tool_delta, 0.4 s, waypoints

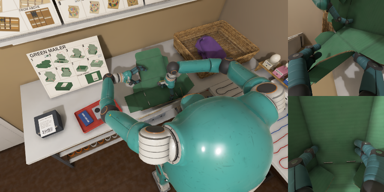R 171 918 656, -1 100 1, -35 -1 94, 95, tips 0 -56 145, 12 54 146, -12 58 146. L 5 847 743, 89 26 38, -18 96 -23, 76, tips 0 47 146, 12 -46 147, -12 -46 146. Base. Camera 936, 1 83 56, 100 -2 0

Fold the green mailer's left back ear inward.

R499498516502500500489t500505501i500497501m500501501 L492501501500497482499t500499500i500500500m500500500 B500500500
